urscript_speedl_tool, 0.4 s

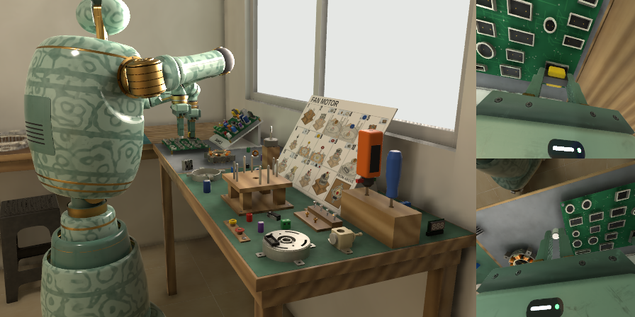R -238 294 1639, 0 100 0, -32 0 95, 13. L -223 342 1879, -1 100 1, -34 -1 94, 41. Base. Camera 389, 0 24 97, 100 1 0

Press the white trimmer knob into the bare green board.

speedl(in_tool([0.000, 0.000, 0.000, 0.00, 0.00, 0.00]), a=5) # right
rq_move(255) # right
speedl(in_tool([0.003, 0.000, 0.020, 0.00, 0.00, 0.00]), a=5) # left
rq_move(183) # left
set_base([0.000, 0.000, 0.000])
